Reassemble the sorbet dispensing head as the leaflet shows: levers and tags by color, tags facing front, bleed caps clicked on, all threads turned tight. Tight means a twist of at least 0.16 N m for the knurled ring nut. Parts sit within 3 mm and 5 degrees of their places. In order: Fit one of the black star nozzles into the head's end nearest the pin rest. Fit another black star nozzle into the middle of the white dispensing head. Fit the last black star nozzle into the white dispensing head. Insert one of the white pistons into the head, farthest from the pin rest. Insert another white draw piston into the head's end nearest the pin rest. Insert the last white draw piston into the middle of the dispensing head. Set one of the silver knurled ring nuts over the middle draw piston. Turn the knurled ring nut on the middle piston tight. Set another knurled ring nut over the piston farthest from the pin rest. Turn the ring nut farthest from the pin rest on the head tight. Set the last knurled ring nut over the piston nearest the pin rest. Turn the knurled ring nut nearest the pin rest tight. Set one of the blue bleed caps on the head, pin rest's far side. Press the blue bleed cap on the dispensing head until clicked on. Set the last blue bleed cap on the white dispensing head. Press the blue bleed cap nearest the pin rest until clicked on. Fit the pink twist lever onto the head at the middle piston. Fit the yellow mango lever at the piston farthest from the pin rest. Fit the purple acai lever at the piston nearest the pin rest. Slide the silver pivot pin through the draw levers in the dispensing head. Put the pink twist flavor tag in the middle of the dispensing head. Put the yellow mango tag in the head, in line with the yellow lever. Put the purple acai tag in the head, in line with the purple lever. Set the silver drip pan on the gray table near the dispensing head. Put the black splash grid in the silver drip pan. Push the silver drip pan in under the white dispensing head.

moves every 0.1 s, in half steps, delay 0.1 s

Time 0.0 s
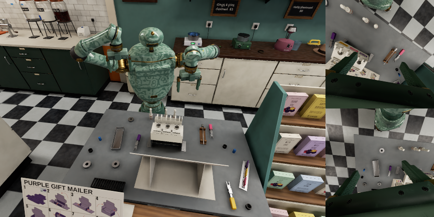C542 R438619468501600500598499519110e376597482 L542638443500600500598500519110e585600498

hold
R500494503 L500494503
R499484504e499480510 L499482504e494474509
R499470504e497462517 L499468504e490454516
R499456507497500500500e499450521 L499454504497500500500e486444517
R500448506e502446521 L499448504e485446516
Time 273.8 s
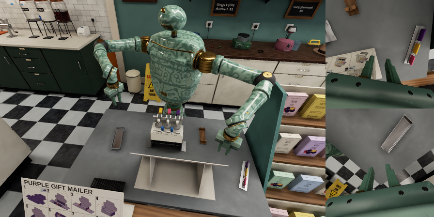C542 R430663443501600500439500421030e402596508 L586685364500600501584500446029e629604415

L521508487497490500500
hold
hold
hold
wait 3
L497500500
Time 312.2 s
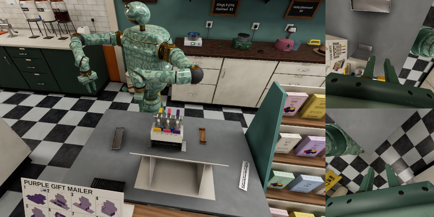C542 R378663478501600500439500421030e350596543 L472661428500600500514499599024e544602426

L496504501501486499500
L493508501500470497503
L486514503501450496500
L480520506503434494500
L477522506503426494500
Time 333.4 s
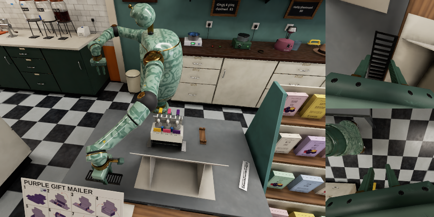C542 R378663539501600500401501487030e404596605 L436693336499600500485499401047e487608379

L500408500
L500408500
L500406500
L500406500
L500408500
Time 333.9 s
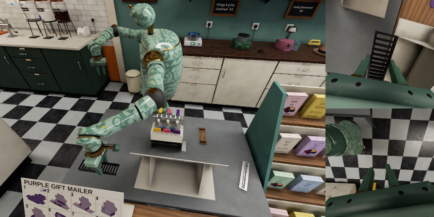C542 R378663539501600500401501487030e404596605 L436668336499600500485500401047e495604379

L500410500
L500414500
L499432501
L500454503
L499476501
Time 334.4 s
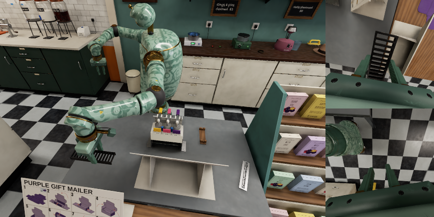C542 R378663539501600500401500487030e404596605 L436646336499600500486500401047e494602379

hold
hold
L501500501
hold
B498496505
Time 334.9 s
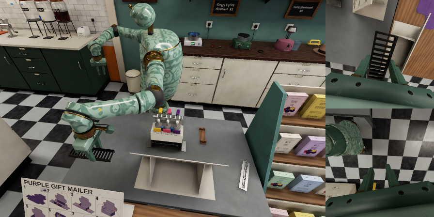C542 R378663539501600500401500487030e404596605 L436643336499600500485500401047e493602379

B494489514
B490481524
B487474533
B484468541
B481462548
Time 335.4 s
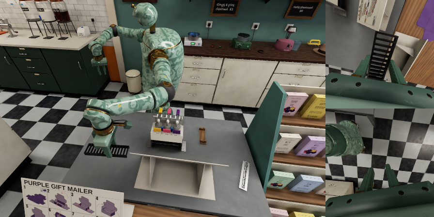C542 R380663539501600500402500479030e401596607 L454643341499600500493500400047e505602386

B479457554
B478453558
B478452560
B478452560
B478453559
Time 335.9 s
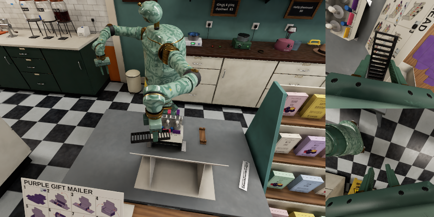C542 R386663540501600500409500459030e392596610 L499643362499600500514500401047e538602415

B478455556
B480458552
B482463546
L499500499499500499500 B485470539
B488477530
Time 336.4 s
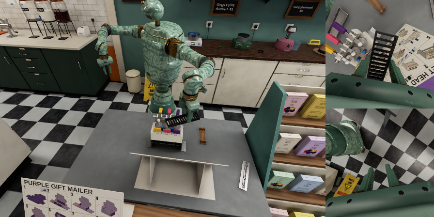C542 R390663543501600500418500442030e383596612 L536643390499600500533500406047e565602451

B492484520
B496492510
hold
hold
hold
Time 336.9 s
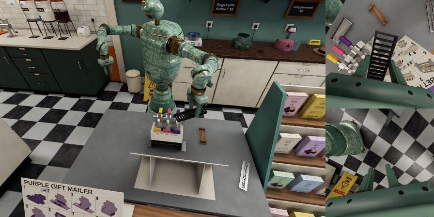C542 R391663543501600500421500438030e380596612 L545643397500600499538499407047e572602463

hold
hold
hold
hold
L494506517500504500500
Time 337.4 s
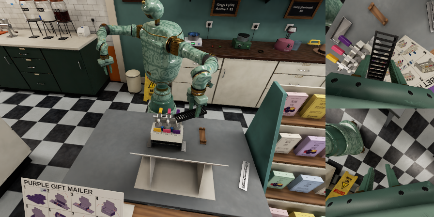C542 R391663543501600500421500438030e380596612 L544643397500600499538500407047e572602463

L486512537500510500500
L476520561500516500500
L469528579501520501500
L467534591503522500500
L464534594503524500500
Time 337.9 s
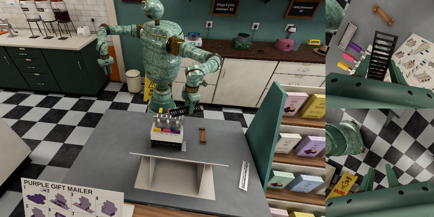C542 R391663543501600500421501438030e380596612 L539648411500600499526499403047e580603469

L464534594501524501500
L464534594501524501500e524506524
L462534595503526500500e519510518
L462534592503524500500
L464540588501524501500
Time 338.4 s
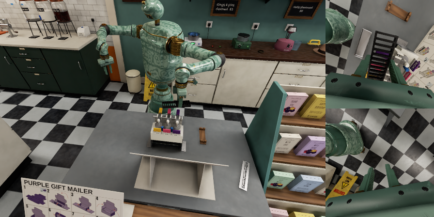C542 R391663543501600500421500438030e380596612 L529658435500600499503499400047e588604476

L469548582501522501500
L475562565501516501500
L481578548501512501500
L487584530500508500500e489510486
L493580518500506500500e486512483
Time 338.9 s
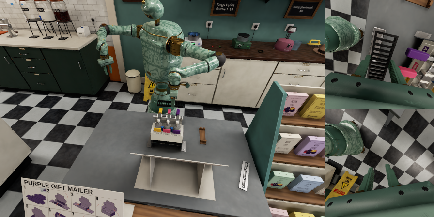C542 R391663543501600500421500438030e380596612 L522675453500600500488500401047e589604477

L497566509
L500552503
L501544501
L501542501
L499542501
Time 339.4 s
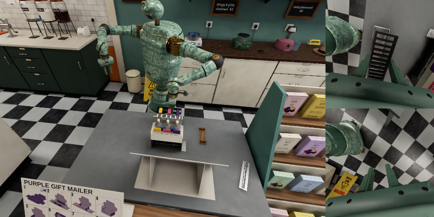C542 R391663543501600500421500438030e380596612 L521691454500600500486500401047e585606473

L500542500
L500540500
L501540501
L500540500
L500538500
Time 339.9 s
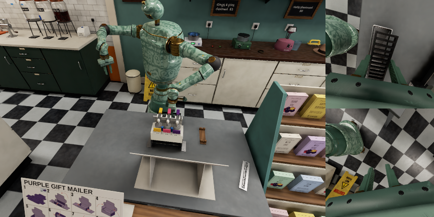C542 R391663543501600500421500438030e380596612 L521703454500600500486500401047e580607468

L500530500
L501520501
L501510501
hold
hold
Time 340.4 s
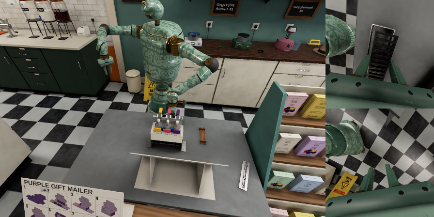C542 R391663543501600500421500438030e380596612 L521709454500600500486500401047e576608466

hold
L503500503
L506502506
L509504508501498501500
L509506508
L509510506
L506512503
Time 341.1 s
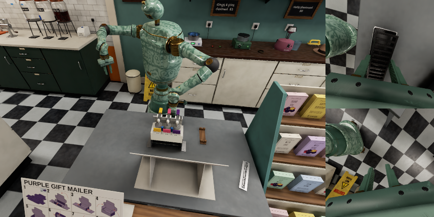C542 R391663543501600500421500438030e380596612 L522710456500600500486500401047e577608466

L501512501
L499508501
L499504501
hold
hold
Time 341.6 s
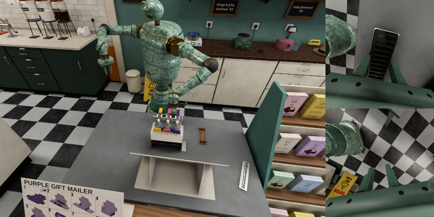C542 R391663543501600500421500438030e380596612 L523713456500600500486500401047e575608465

hold
L501504501
L501508501500500500513
L501506501
hold
hold
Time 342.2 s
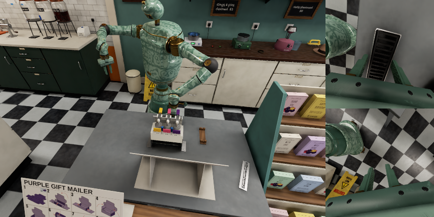C542 R391663543501600500421500438030e380596612 L523713456500600500486500401060e575609465

L500502500
L500494500
L501484501
L499476504500490503500
L497474509500474506503
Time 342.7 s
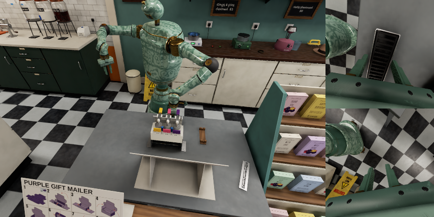C542 R391663542501600500421501438030e380596612 L523711456500600500487500401060e576608466

L496482516499456507500
L493492521500440508506
L493500521499432510500
L493502521497428511508
L494502523494426511500
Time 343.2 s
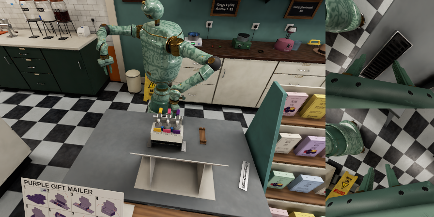C542 R391663543501600500421500438030e380596612 L521709461492600496536499407077e580607469

L496502524494426511512
L496504524493426510500
L496504521493426507514
L497504520492426506500
L499504518490430504507
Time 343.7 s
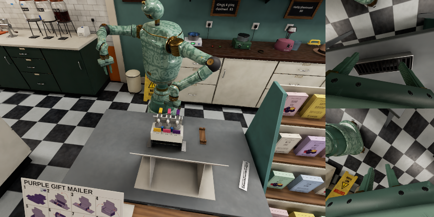C542 R391663543501600500421500438030e380596612 L520710466491598483587500450103e579607468

L499512516492444503500
L497520511494460503500
L500524503494478503500
L499524493493492501500
L498516482490498501500
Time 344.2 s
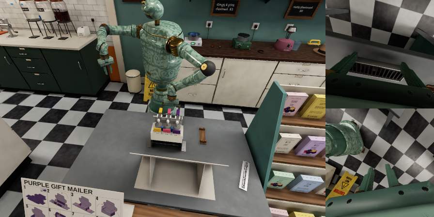C542 R391663543501600500421500438030e380596612 L520714469496596473599500486110e571612463

L497506469484500502500
L494502458476500504500
L493500448470500504500
L493500445468500504500e489518497
L493500445466500506500e489524500
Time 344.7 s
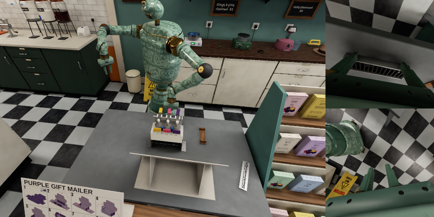C542 R391663543501600500421500438030e380596612 L518716458493589455599500486110e567615461

L495500456473500504500
L496498470480500503500
L497498486
L499500496496500501500
hold
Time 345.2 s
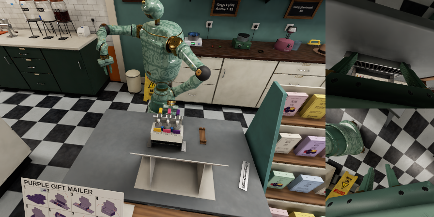C542 R391663543501600500421500438030e380596612 L517716450491579439599500486110e565619461

hold
L500498494
L498498484497500500500
L496498470494500500500
L494500460494500500500
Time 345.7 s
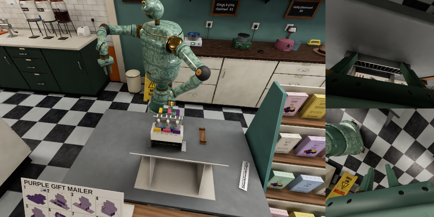C542 R391663543501600500421500438030e380596612 L517716448491578438599500486110e565619461

L493500456494500500500
L494500455493500501500
L494498455493500501500
L494498458493500501500
L494498460493500501500
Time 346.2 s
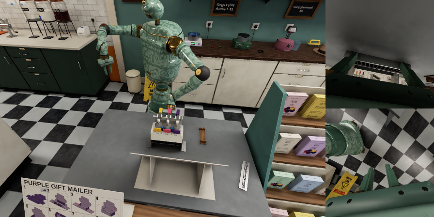C542 R391663543501600500421500438030e380596612 L515716436490574433599500486110e564619460

L496500462
L496500468496500501500
L497500477496500501500
L499500487497500500500
L500500492
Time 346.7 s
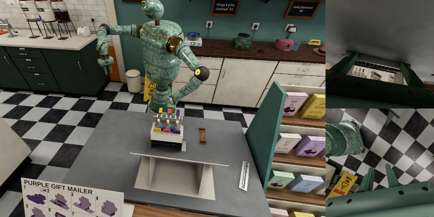C542 R391663543501600500421500438030e380596612 L514716428490571430599501486110e563619460

hold
hold
L499498501
hold
L500500500
L500500494
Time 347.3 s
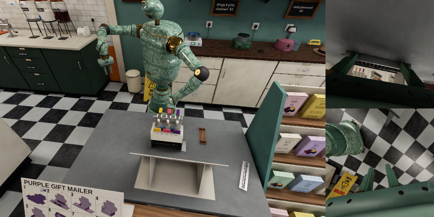C542 R391663543501600500421500438030e380596612 L514716427490571430599500486110e563619460

L499500487497500500500
L496498476496500501500
L496498468494500500500
L497498466494500500500
L497500469496500501500
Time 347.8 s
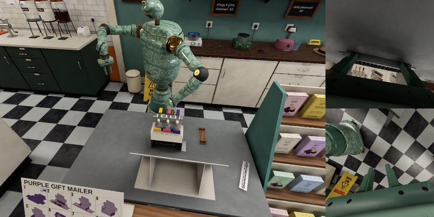C542 R391663543501600500421500438030e380596612 L513716421490569428599500486110e562619459

L497500475
L497498480497500500500
L499498487
L499500493
hold
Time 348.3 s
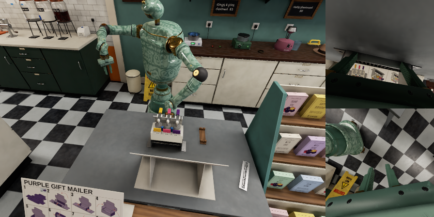C542 R391663543501600500421500438030e380596612 L512716416489567427599500486110e560620459

hold
L500496503
L503494514501500501500
L506490537506500500500
L507480555507500499500
L506462568508500497500
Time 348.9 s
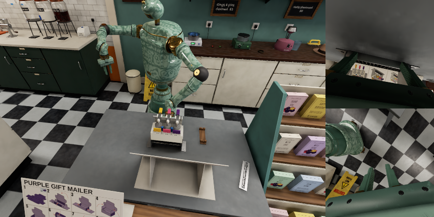C542 R391663542501600500421501438030e380596612 L512715420489568428599501485110e562619459

L505448575510500499500
L503438579511500500500
L503436579513500499500
L502446564510500499500
L500462545506500497500
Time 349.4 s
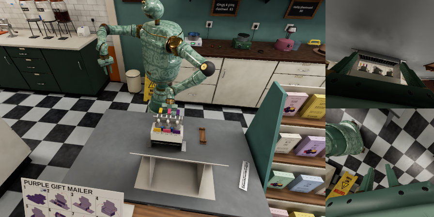C542 R391663543501600500421501438030e380596612 L514701440490575435599501486110e572611463

L500482523
hold
hold
L500498500
hold
hold
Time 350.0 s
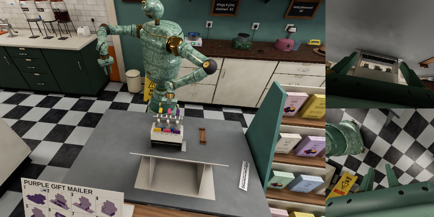C542 R391663543501600500421500438030e380596612 L514696446491577437599500486110e574610464

hold
hold
hold
hold
hold
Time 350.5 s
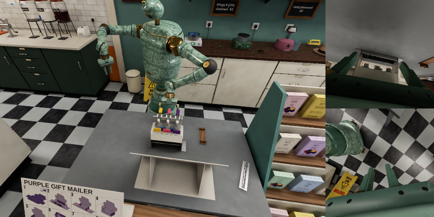C542 R391663543501600500421500438030e380596612 L513696446491577437599500486110e574610464

hold
hold
